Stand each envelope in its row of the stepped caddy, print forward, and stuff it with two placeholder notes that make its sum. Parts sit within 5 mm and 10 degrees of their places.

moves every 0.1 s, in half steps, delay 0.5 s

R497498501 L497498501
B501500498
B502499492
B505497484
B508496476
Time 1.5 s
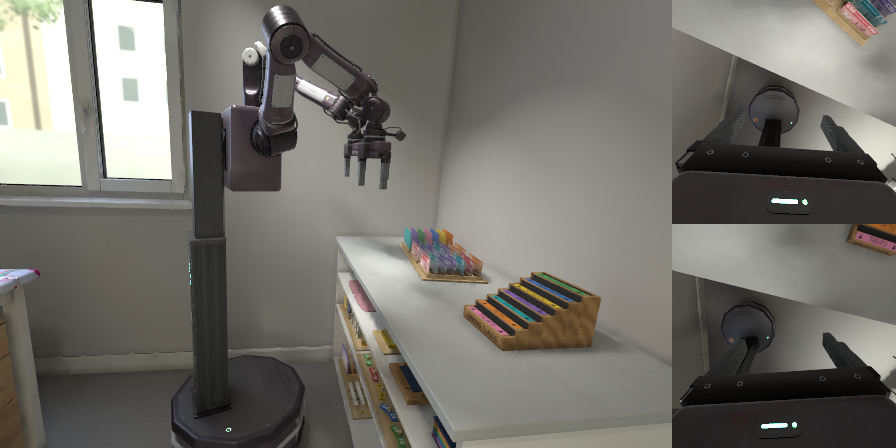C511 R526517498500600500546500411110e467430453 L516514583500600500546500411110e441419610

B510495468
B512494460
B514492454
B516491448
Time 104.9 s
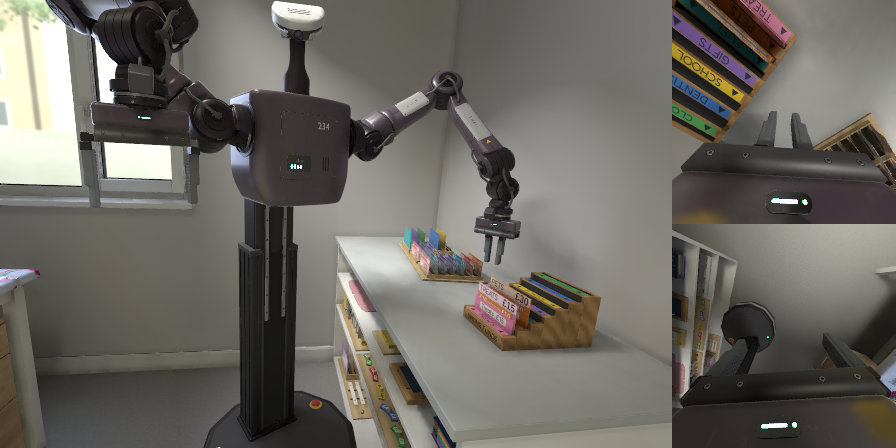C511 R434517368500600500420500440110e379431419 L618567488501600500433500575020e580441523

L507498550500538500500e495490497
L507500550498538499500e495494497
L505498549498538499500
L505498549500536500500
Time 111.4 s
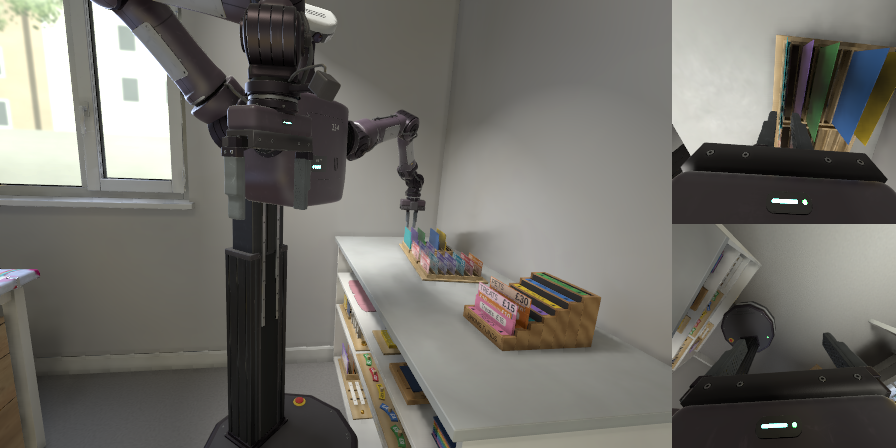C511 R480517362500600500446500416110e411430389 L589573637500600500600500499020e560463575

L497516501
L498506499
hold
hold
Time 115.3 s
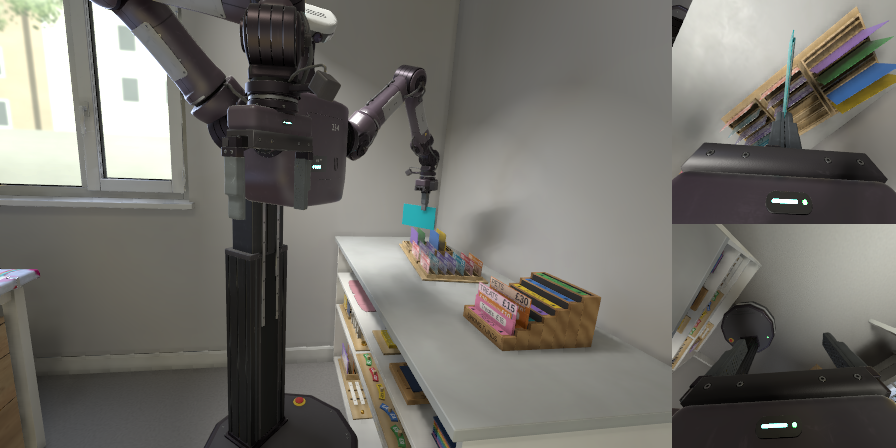C511 R480517362500600500446500416110e411430389 L594547598500600500563500578000e554427549

L507500444500464500500e474502532
L506498445500464500500e476510540
L505498447500462500500e482516542
L506498445500462500500e486522542
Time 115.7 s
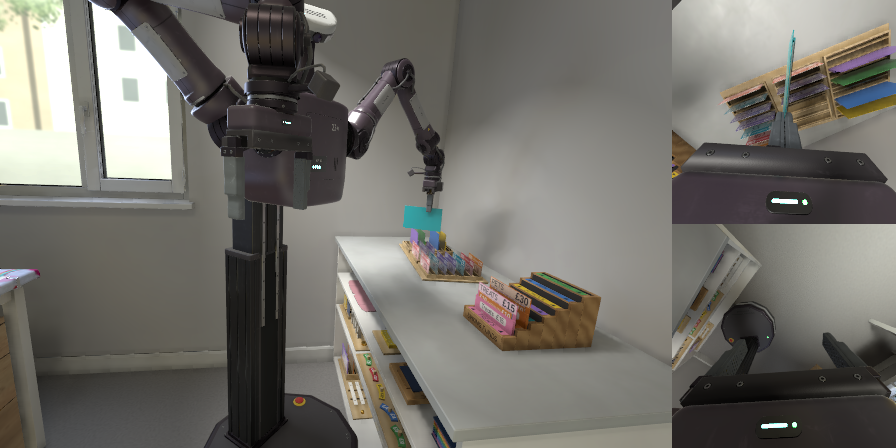C511 R480517362500600500446500416110e411430389 L596546587500600499542500591000e546424553

L506500445500464500500e493528543
L509498444500464500500e499534544
L507498444500464500500e505538540
L506498445500462500500e512532526
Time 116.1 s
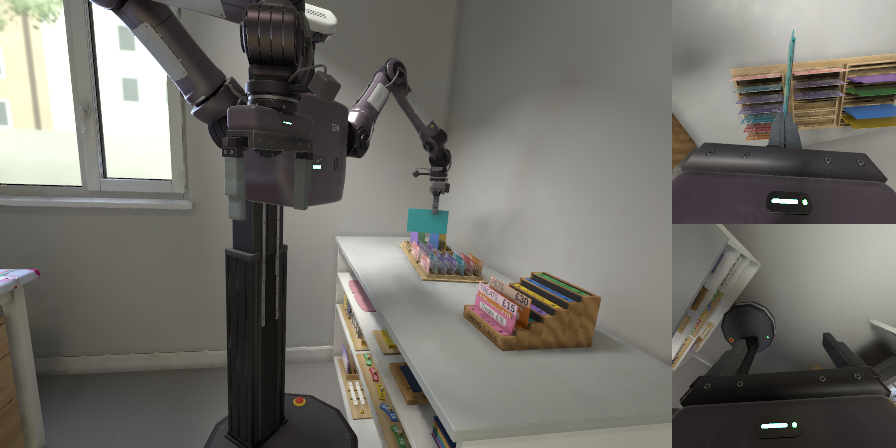C511 R480517361500600500446500416110e411430389 L598546575501600500515500599000e540424559

L505498447500462500500
L506500445500464500500
L507500444500464500500
L506498445500462500500
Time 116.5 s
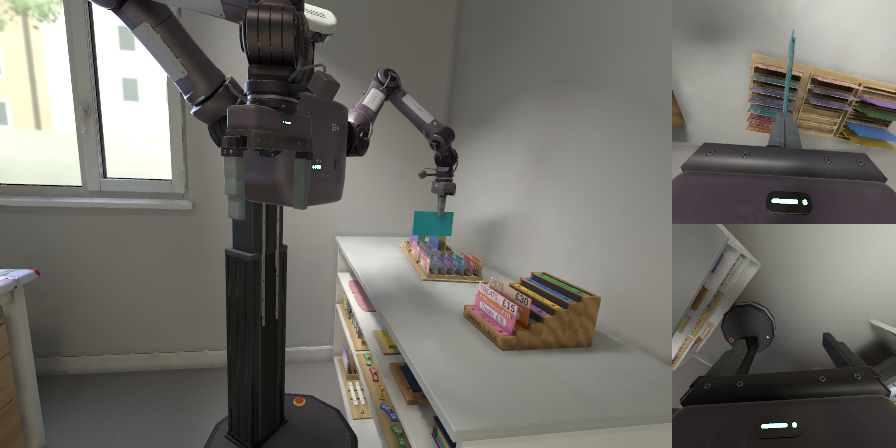C511 R480517362500600500446500416110e411430389 L601546561501600500482500598000e538432571

L505498447500462500500
L506498445498464499500
L506498445498464499500
L506500445500462500500
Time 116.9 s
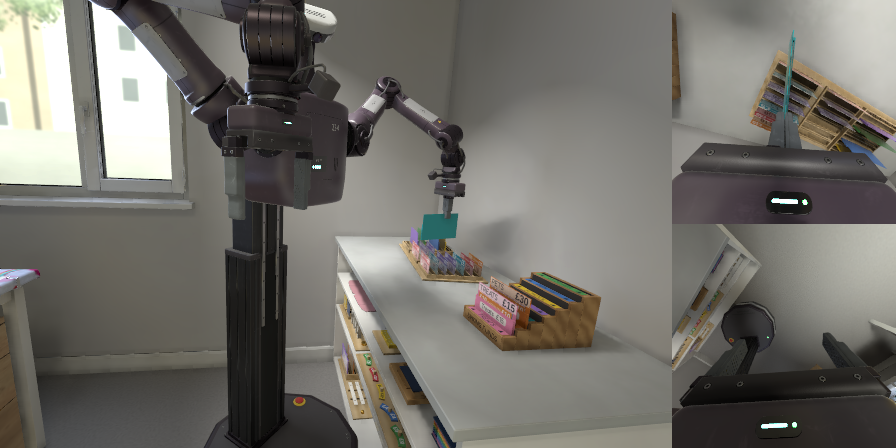C511 R480517362500600500446500416110e411430389 L603546550501600500459500591000e541436573

L506500445500462500500
L506498445497464501500
L505498447498464499500
L506498452500462500500
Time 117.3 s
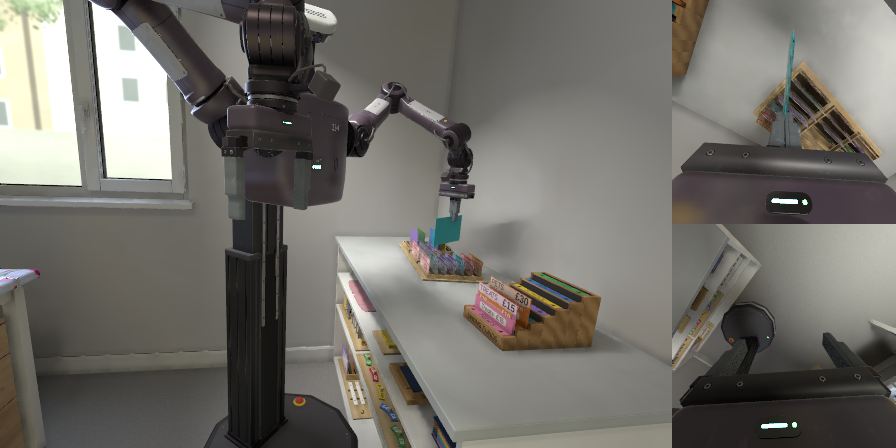C511 R480517362500600500446500416110e411430389 L605546536501600500432501573000e549441572

L506498454500462500500
L505498458500464500500
L502500463498464499500
L502500468498464499500
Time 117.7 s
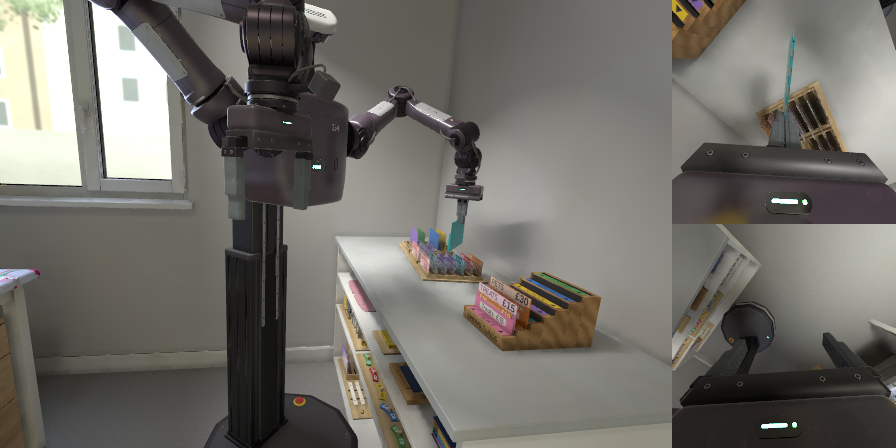C511 R480517361500600500446500416110e411430389 L607546524501600500414501551000e555444568

L503500470500464500500
L504498473500462500500
L503500475498464499500
L502500472498472499500
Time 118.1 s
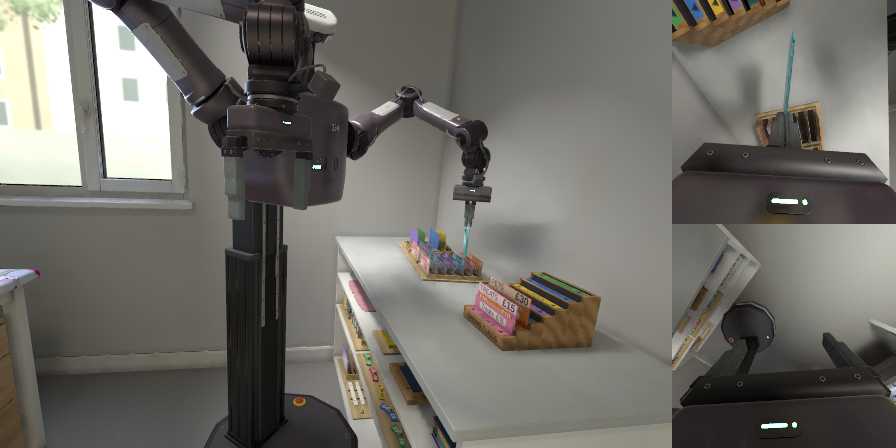C511 R480517361500600500446500416110e411430389 L609546515500600501404500528000e560444563

L502502468500482500500
L506504456500492500500
L506508450
L503510461
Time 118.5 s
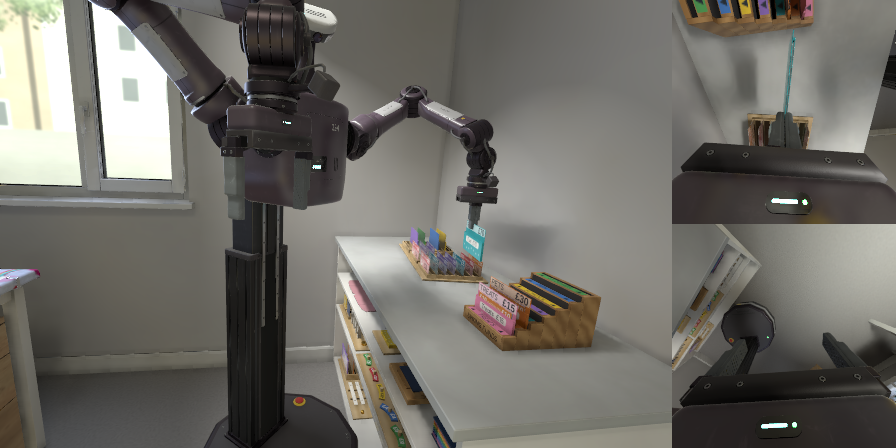C511 R480517362500600500446500416110e410430389 L610547508500600501400500500000e563445559

L501510479
L499506493
hold
hold
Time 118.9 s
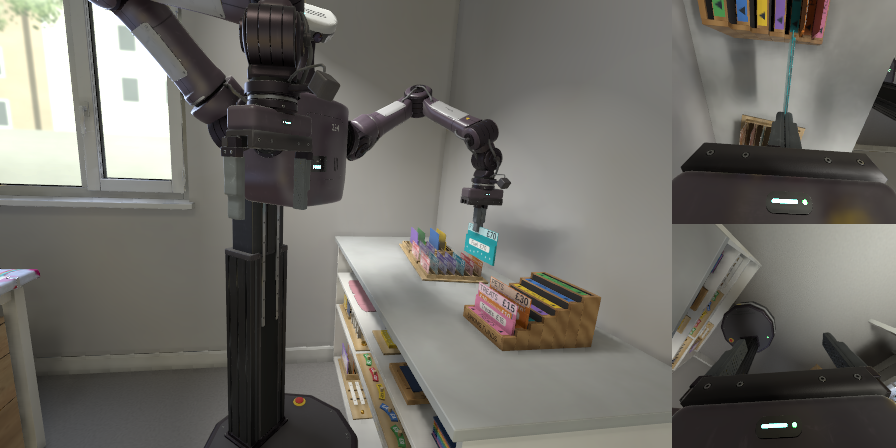C511 R480517362500600500446500416110e410430389 L611548499501600500401501485000e568444550

hold
hold
hold
L499498502
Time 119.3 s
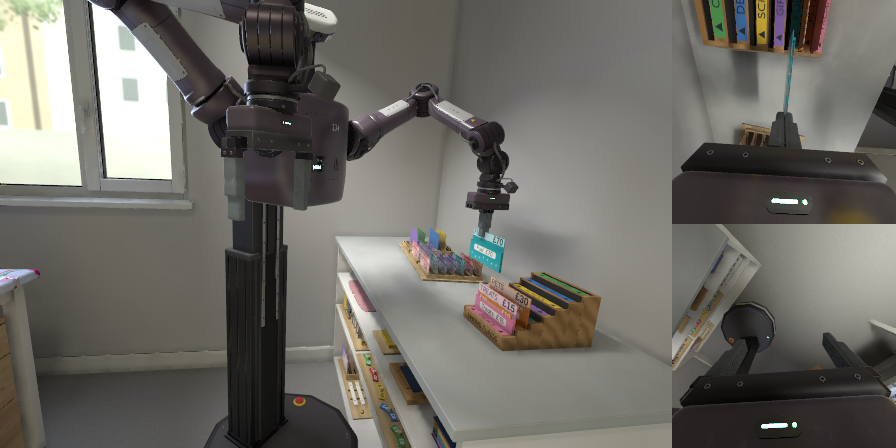C511 R480517361500600500446500416110e410431390 L612550494501600500401501485000e570445547

L501498503
hold
hold
hold
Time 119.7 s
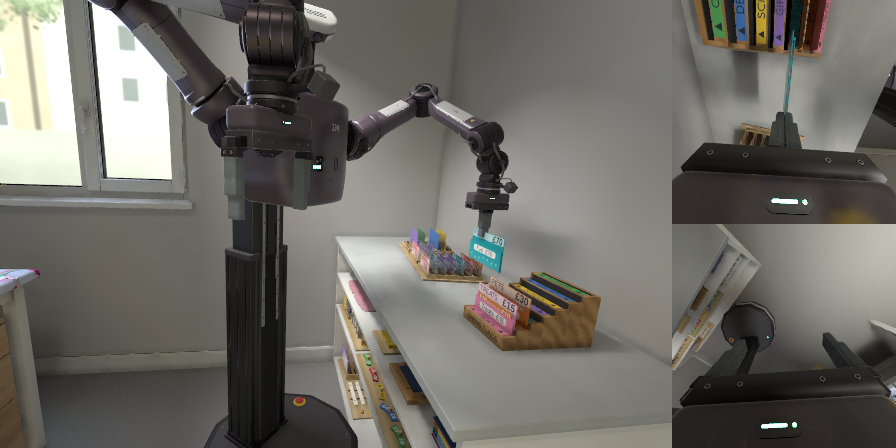C511 R480517361500600500446500416110e410430389 L612550494501600500401501485000e569445547

B502497500
B510489500
B520478500
B529468500
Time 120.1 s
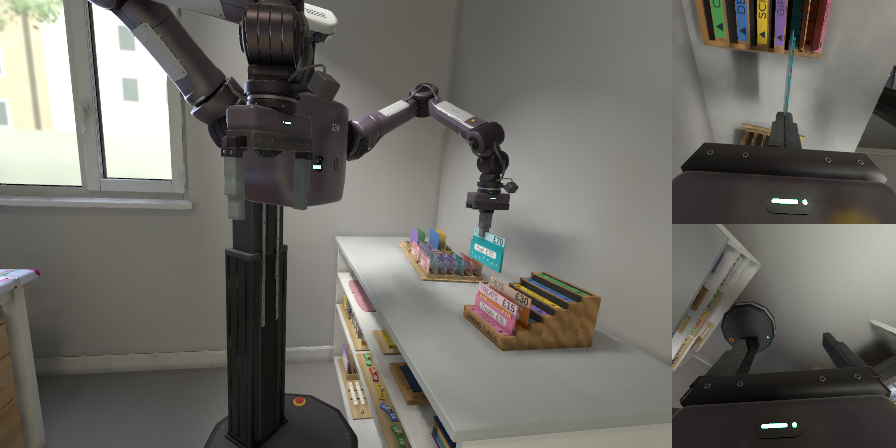C511 R480517361500600500446500416110e410430389 L612550495501600500401501485000e570445547

B535461500
B538459500
B536460500
B531466500
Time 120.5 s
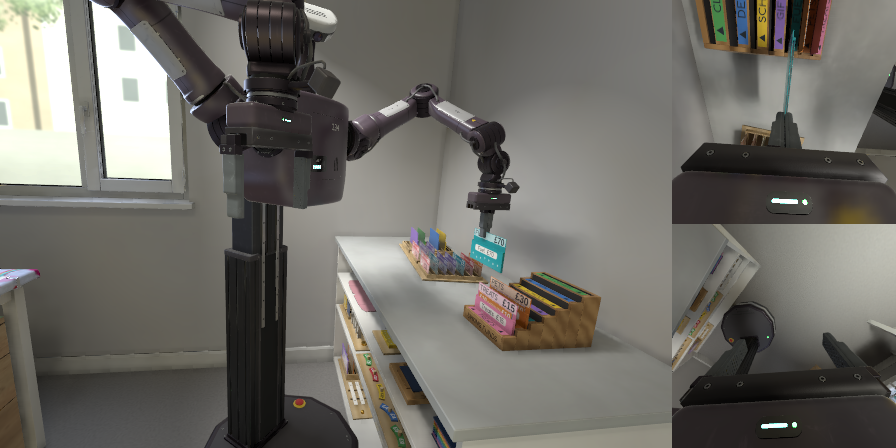C511 R480516359500600499446500416110e411430387 L613550492501600499401501485000e570445545

B524474500
B514486500
hold
hold
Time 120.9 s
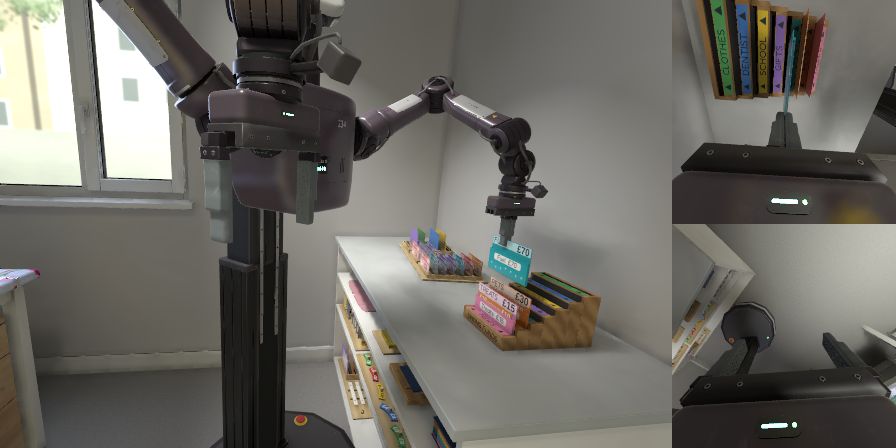C511 R485518330500600501446501416110e416430360 L618550464501600501401501485000e575445517

hold
hold
hold
hold
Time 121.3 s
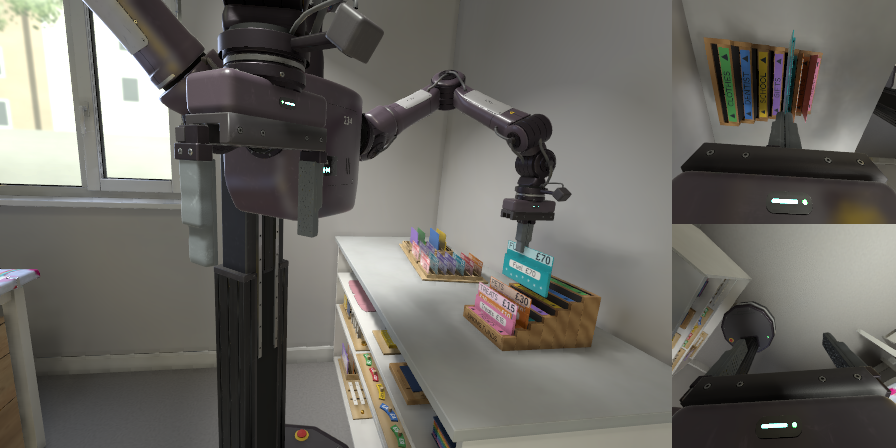C511 R487517321500600501446501416110e417431350 L619550454501600501401501485000e576445508

hold
hold
hold
hold
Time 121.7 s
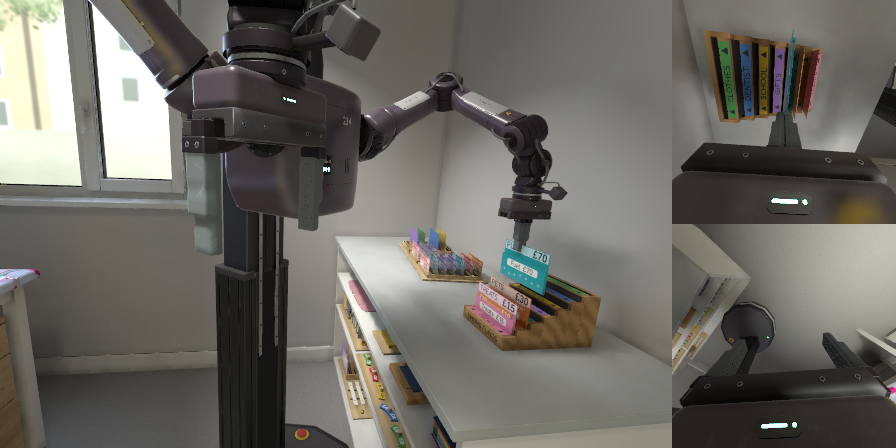C511 R487516323500600500446500416110e417430351 L619550456501600500401501485000e576445508

L498510504
L498522504
L498538508
L499546511500498500500
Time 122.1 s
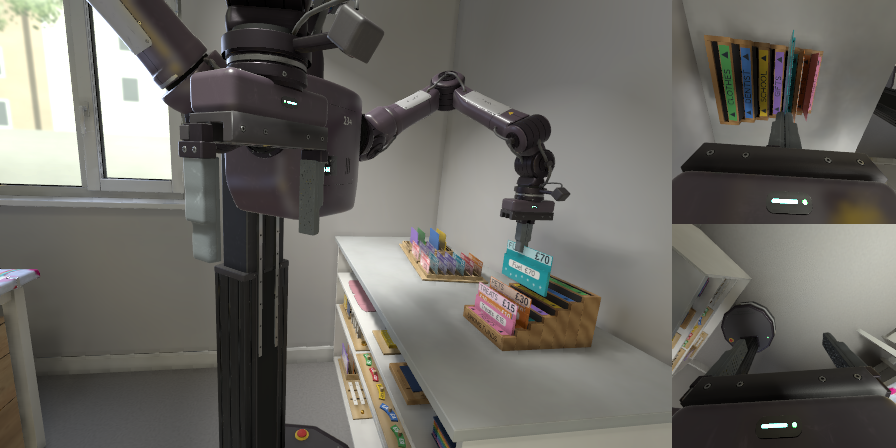C511 R487517322500600500446500416110e417431350 L619550455501600500401501485000e576445508

L497544510
L498536508
L500532504
L499534502
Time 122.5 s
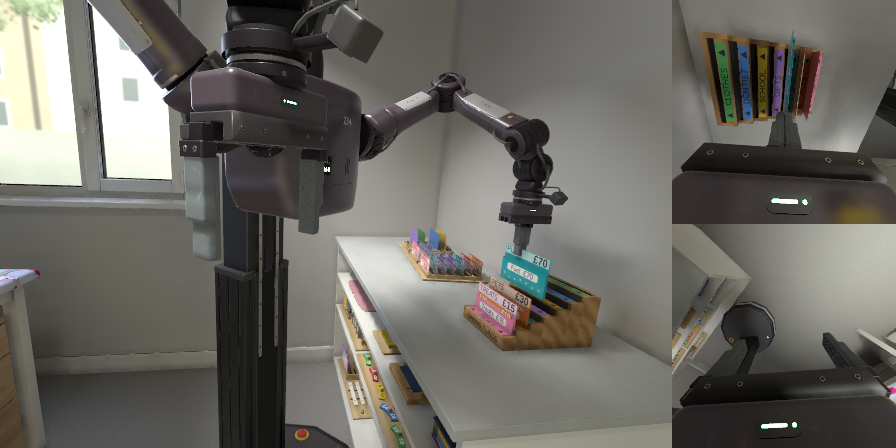C511 R487517322500600500446500416110e417430350 L619555456501600500401501485000e578447508

L500534500
L500530500
L500524500
L499516502
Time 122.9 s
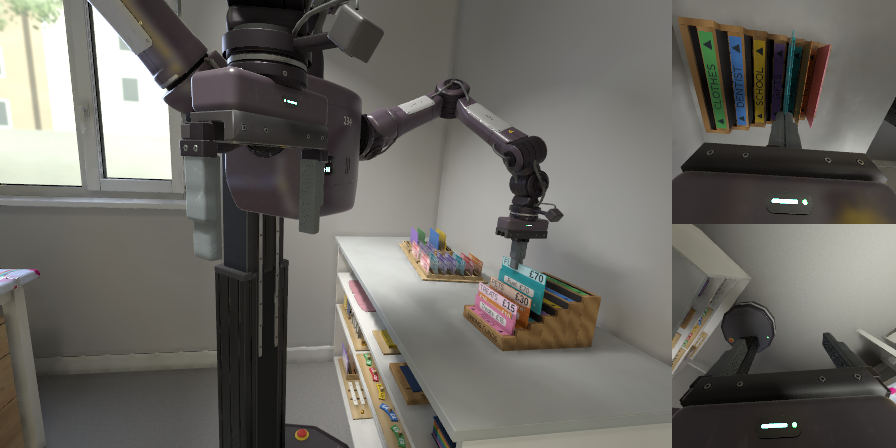C511 R487517322500600500446500416110e417430350 L619563458500600500401500484000e580450507

L497508501
hold
hold
hold
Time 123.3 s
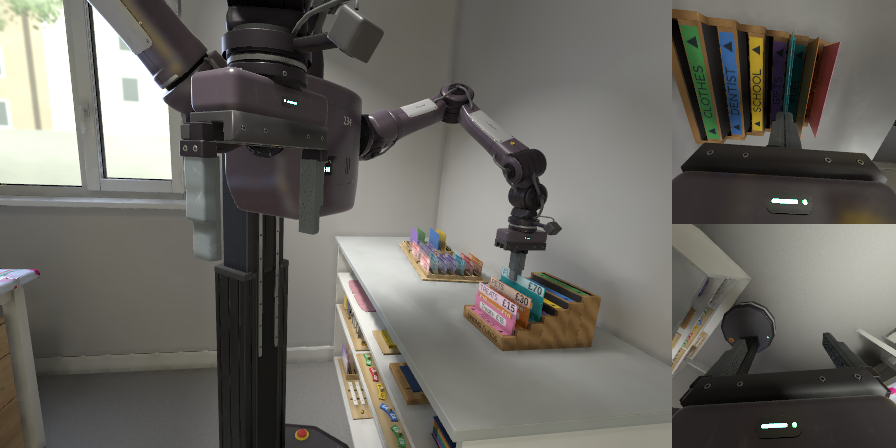C511 R487517322500600500446500416110e417430350 L620570457500600500401500484000e582454505

L499498502499500502520
hold
hold
hold
hold
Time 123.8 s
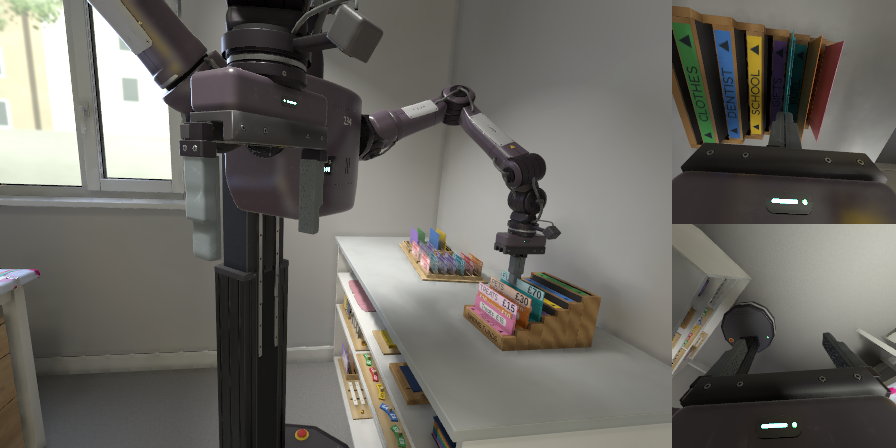C511 R487517322500600500446500416110e417430350 L620572457501600500401501484000e583455504

hold
hold
hold
L497486501
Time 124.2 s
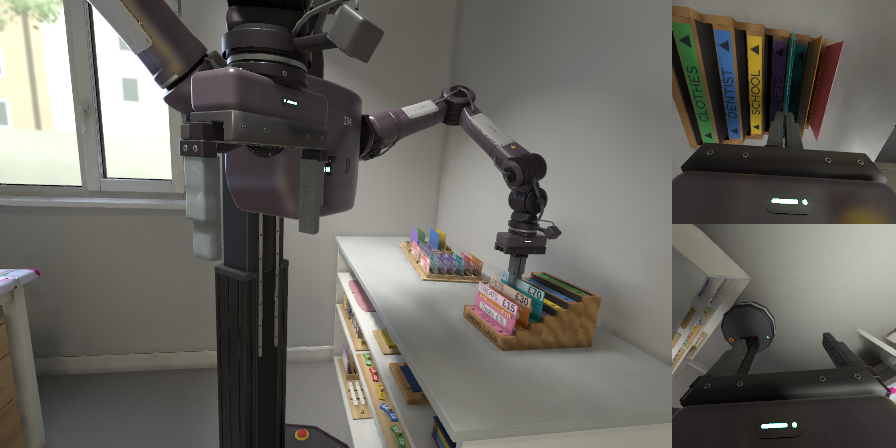C511 R487517322500600500446500416110e417430350 L620572457500600500401500484010e583455504

L496474503
L495466511
L495466524
L491474551
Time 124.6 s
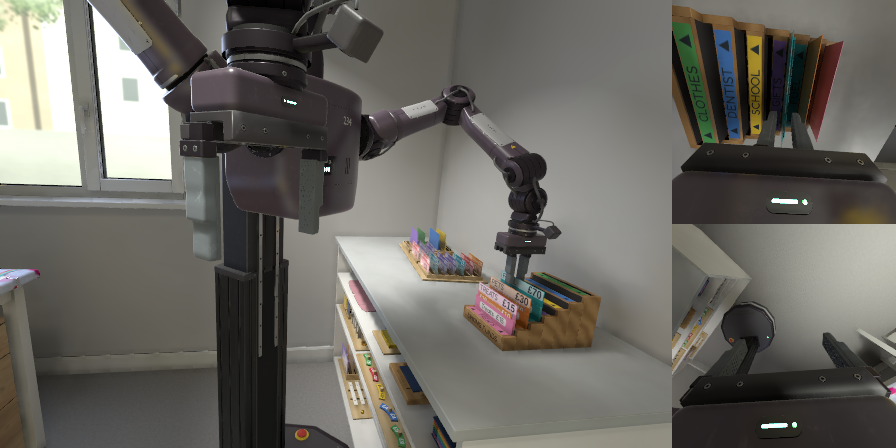C511 R487517322500600500446500416110e417430350 L620572457500600500401500484020e583455504

L483484581501502498500
L478494596501504498500
L476500604500504500500
L476504606500504500500
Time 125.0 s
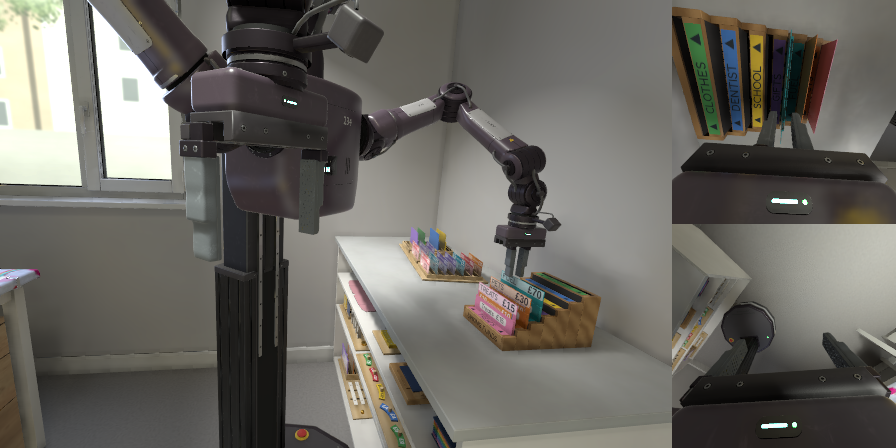C511 R487517322500600500446500416110e417430350 L619565460500600500401500484020e580452508

L476506604500504500500e447524572
L476508604502504501500e449510555
L476508604502504501500e450482536
L475508603e454462518
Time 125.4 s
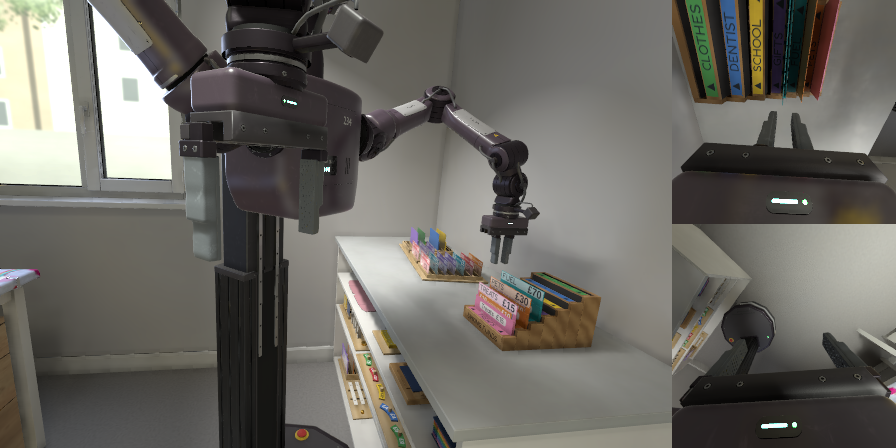C511 R487517322500600500446500416110e417431350 L615564476501600500401501486020e574452521

L474506605501502498500
L474506605501504498500
L476508606502504501500
L476508604
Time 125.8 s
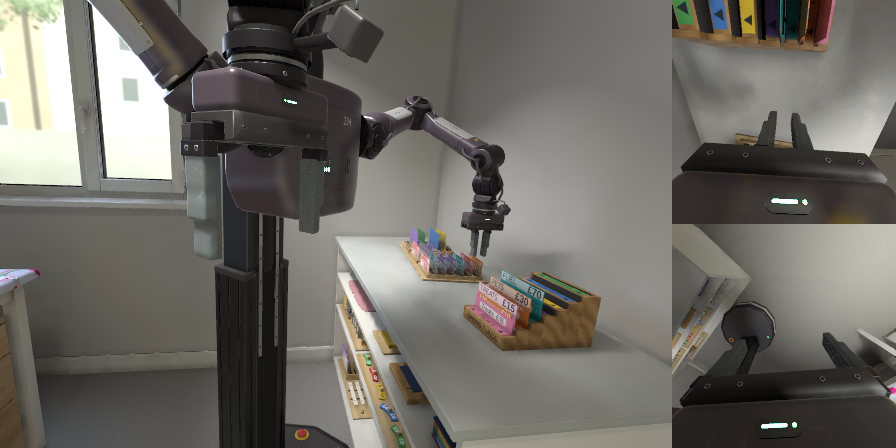C511 R487517322500600500446500416110e418431350 L611566499500600499401500489020e562457538

L476508604500502500500
L476508604500504500500
L475508603500504500500
L475506603501504498500
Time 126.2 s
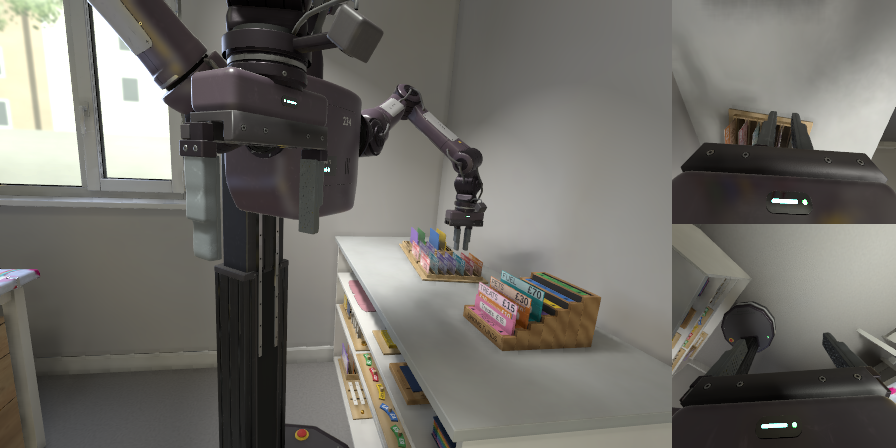C511 R487517322500600500446500416110e418431350 L605567522501600500400501492020e552448540

L476506601
L477508602500502500500
L477508602500504500500
L475508603503504499500
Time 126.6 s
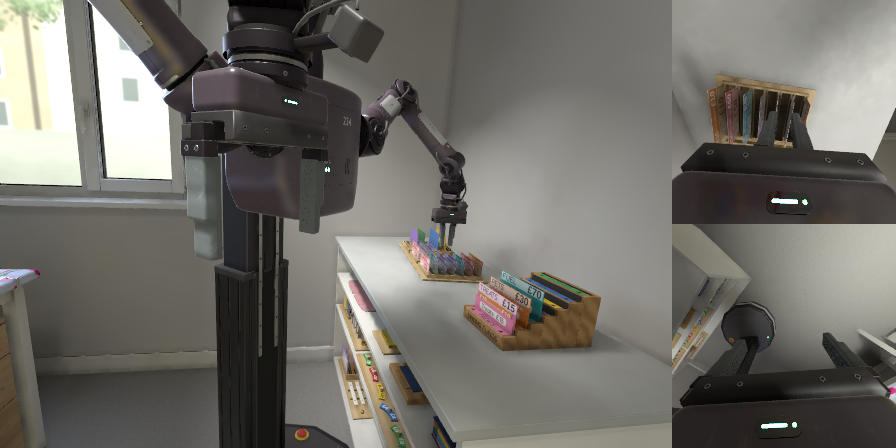C511 R487517322500600500446500416110e418431350 L600570545500600499400500494020e547445541

L476510601501504498500
L476512600500504500500
L477514593500504500500
L481516577
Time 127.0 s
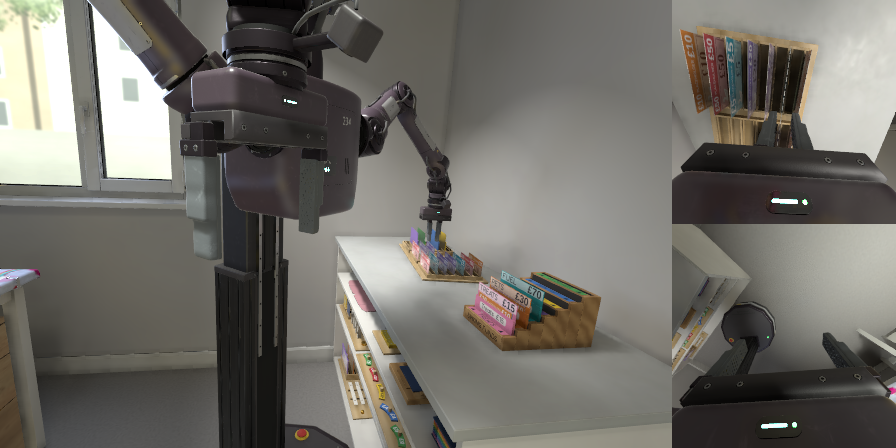C511 R487517322500600500446500416110e418431350 L595572568500600499400500497020e546446542

L485518559
L490516535
L494514517
hold
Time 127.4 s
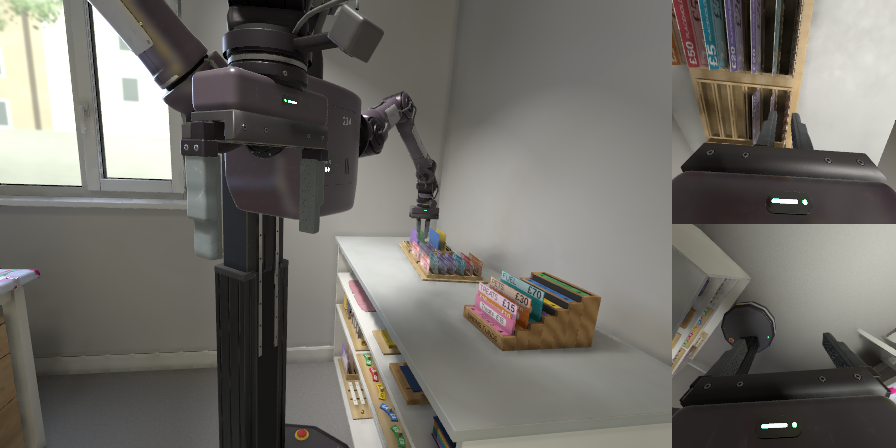C511 R487517322500600500446500416110e418431350 L590575593500600499400500501020e548455546

L497500501
hold
hold
hold
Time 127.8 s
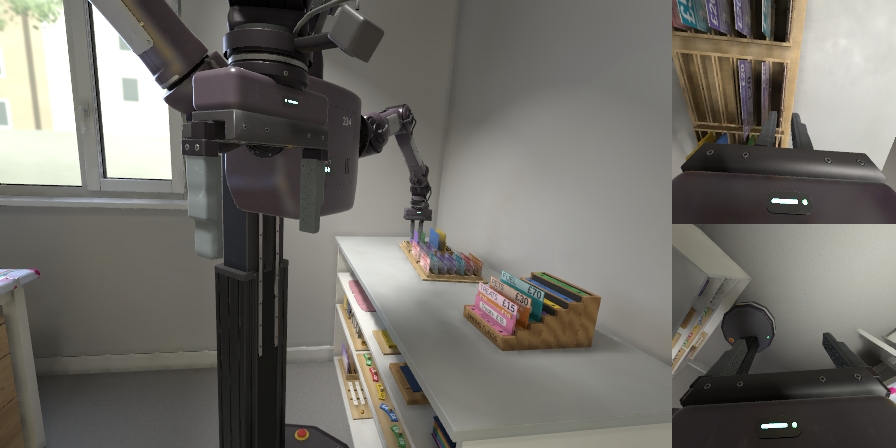C511 R487517323500600500446500416110e418431350 L588579601500600499400500501020e549461548

hold
L496498498
hold
L496498498
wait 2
L502510501502500501500
L504522500
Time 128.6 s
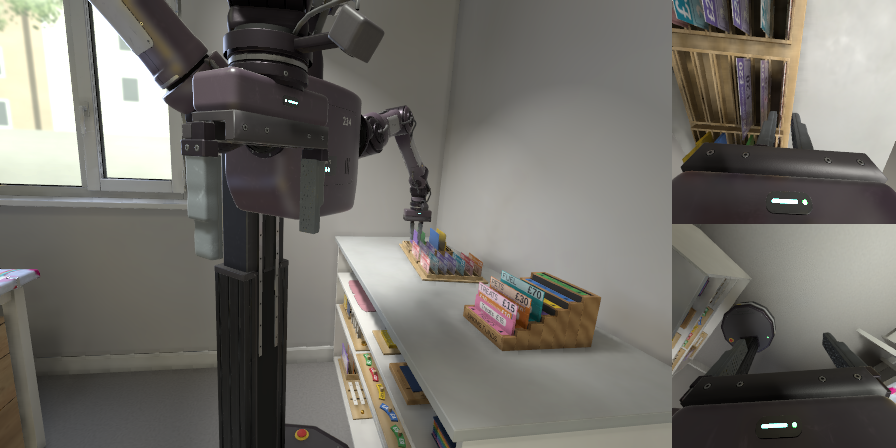C511 R487517322500600500446500416110e418431350 L587579602500600499400500501020e549462548

L501526498
L500520500
L498510499
hold
hold
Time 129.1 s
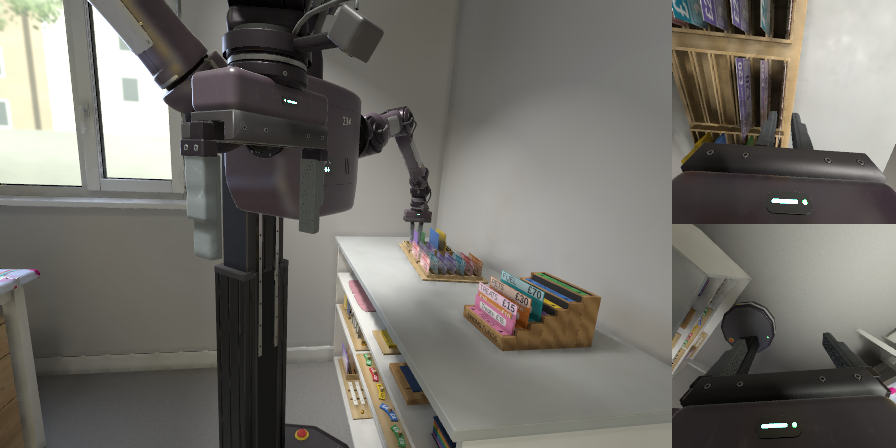C511 R487517322500600500446500416110e418431350 L588582602500600500400500501020e550465548

L498498499500502500480
hold
hold
hold
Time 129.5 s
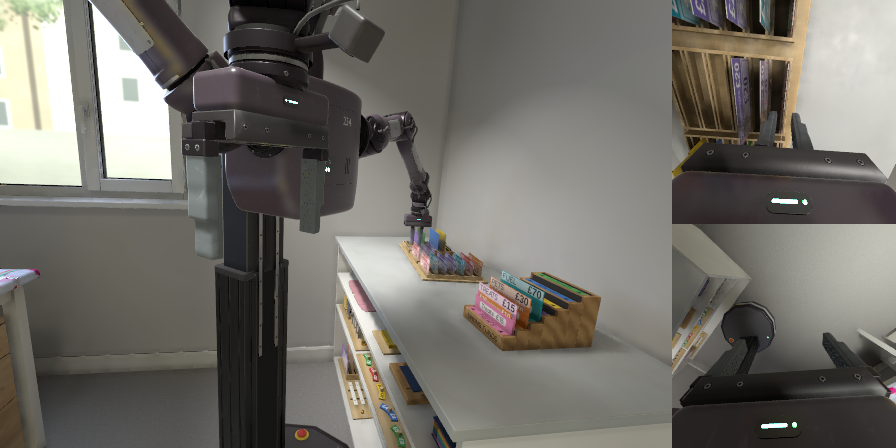C511 R487517322500600500446500416110e418431350 L588585602500600500400500501020e551467548

hold
hold
hold
hold
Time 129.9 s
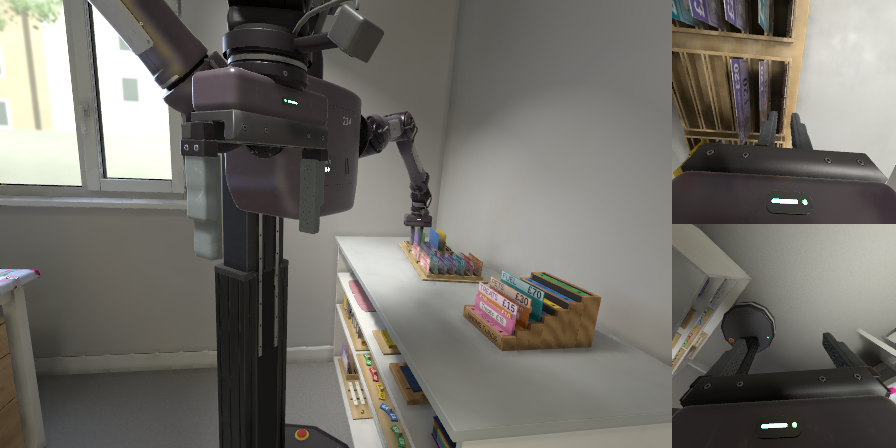C511 R487517322500600500446500416110e418431350 L588585602500600500400500502012e551467548

L498486499
L498470499
L497444496
L499424488
L502416468
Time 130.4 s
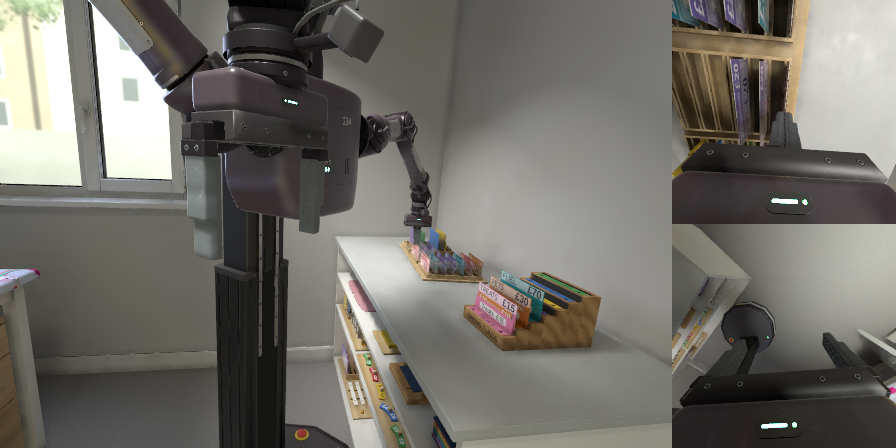C511 R487517322500600500446500416110e418431350 L588585602500600500400500501000e551467548

L507420444
L512438424500496500500
L515458409500494500500
L515476400e491454473
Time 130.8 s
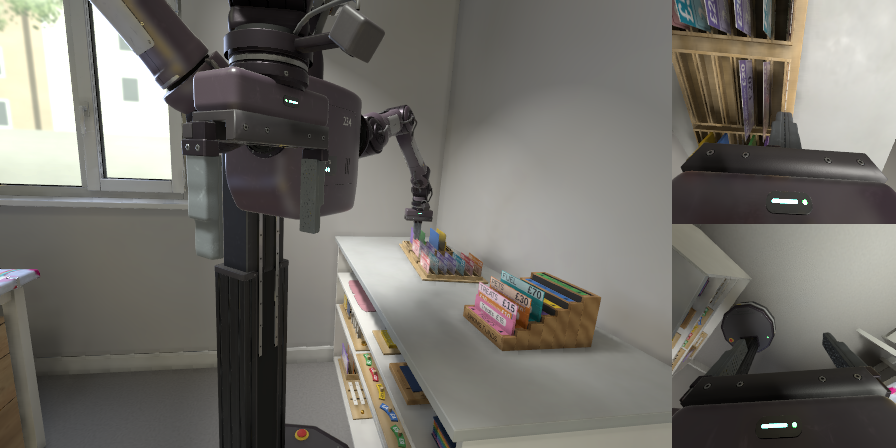C511 R487517323500600500446500416110e418431350 L588577601500600500400500502000e550462548

L516484399498496499500e494462475
L516486397
L516486397498496499500
L516486399
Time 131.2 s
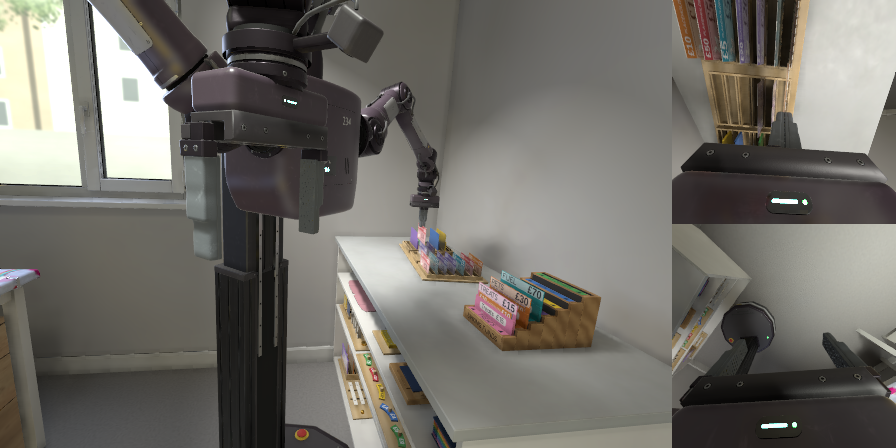C511 R487517322500600500446500416110e418430350 L592561585500600501400500499000e545443541

L517486400500496500500
L517486400
L516486397499496502500
L516486399
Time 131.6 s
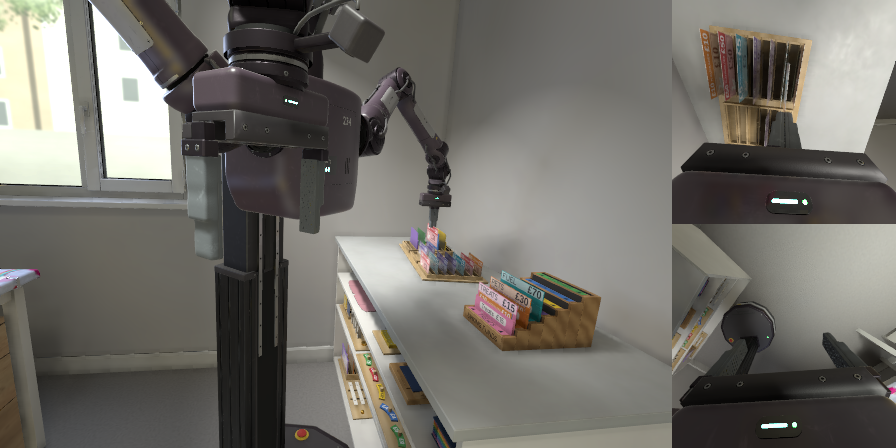C511 R487517322500600500446500416110e418430350 L595558565500600501400501497000e543437537

L516488399498498499500
L516488399498496499500
L517486400e527504486
L517486400500498500500e533506483
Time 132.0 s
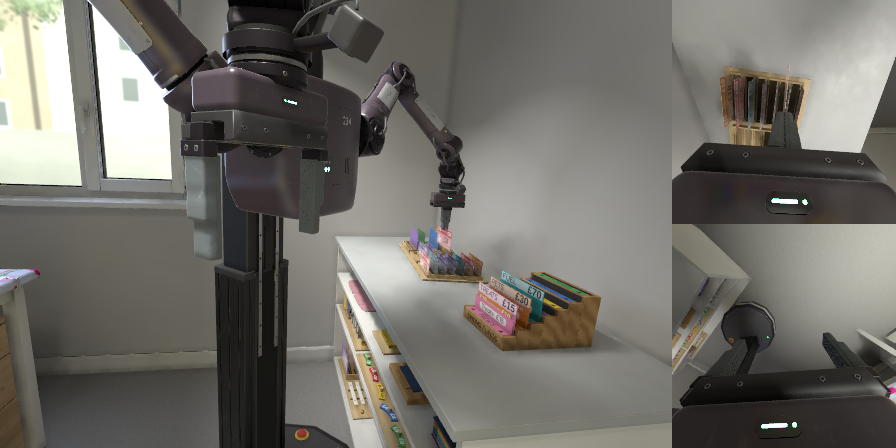C511 R487517322500600500446500416110e418430350 L600555540500600501400500494000e543433534

L516486397500496500500e537510482
L516486397e541510480
L517486400498496499500e544510473
L517488400e546506464
